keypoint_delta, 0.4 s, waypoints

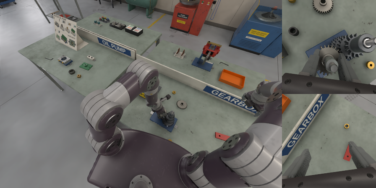R 631 572 289, 44 89 9, 20 1 -98, 94. L 157 733 338, 44 89 13, 29 -1 -96, 45. Base. Camera 1683, 0 83 55, 100 0 0

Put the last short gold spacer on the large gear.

R510517494508499463493499537 L490481497498501504501501495 B500500500
